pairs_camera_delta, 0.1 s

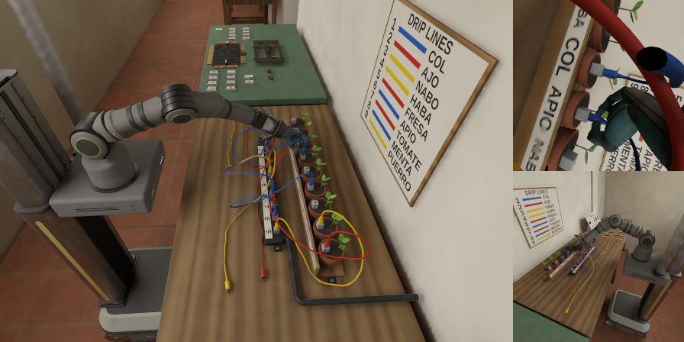R 177 -66 1051, 51 86 -3, 78 -45 44, 2, tips 13 28 90, 16 47 92, 5 38 53. Base. Camera 1613, 0 -71 -70

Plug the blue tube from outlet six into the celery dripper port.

position x=-1 y=+1 z=+0 rotation rx=-0.7 ry=-0.3 rz=+0.3 grip=+1 thumb thumb_x=+0 thumb_y=-1 thumb_z=+0 index index_x=+0 index_y=+1 index_z=+0 middle middle_x=+0 middle_y=-1 middle_z=+1 | base forward=+0 left=+0 turn_left=+0.0
